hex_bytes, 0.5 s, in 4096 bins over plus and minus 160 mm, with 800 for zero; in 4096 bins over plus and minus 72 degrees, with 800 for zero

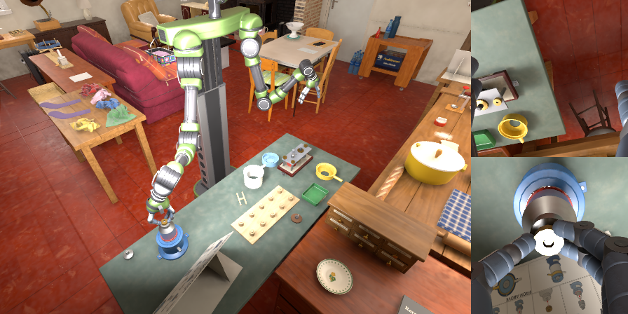R -337 899 618, -1 100 0, 83 0 56, 18, tips 0 -21 144, 12 12 145, -12 16 146. L 477 808 1498, 0 100 0, 92 0 40, 126, tips 0 75 145, 12 -74 147, -12 -74 147. Base. Camera 1875, -2 66 75, 100 3 0

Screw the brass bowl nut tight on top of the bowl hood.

800800800800800800B0780069885280096C83980098685D800800800800800800000800800800800800800800800800800800800
